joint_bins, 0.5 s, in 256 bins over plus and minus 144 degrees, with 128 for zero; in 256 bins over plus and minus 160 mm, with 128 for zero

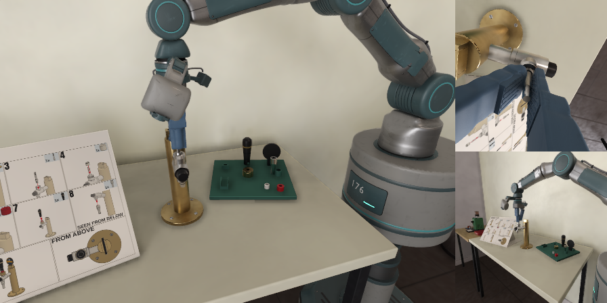R joints 3 46 58 1 75 0, 728 -36 256, 2 1 -100, 6 100 1, 7. Torso joints 219. Base. Camera 823 519 497, -32 -84 -43, -93 36 -2

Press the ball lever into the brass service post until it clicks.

128 129 129 128 127 128 0 128 128 128 128
